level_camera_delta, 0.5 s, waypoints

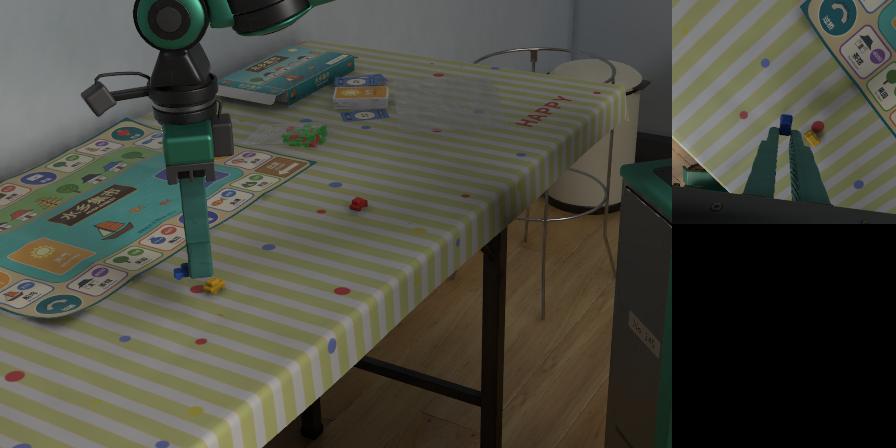R -168 549 1056, -1 100 0, -15 0 99, 14. Camera 611, -2 44 90, 100 4 0

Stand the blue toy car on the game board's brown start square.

R539490699500500500488
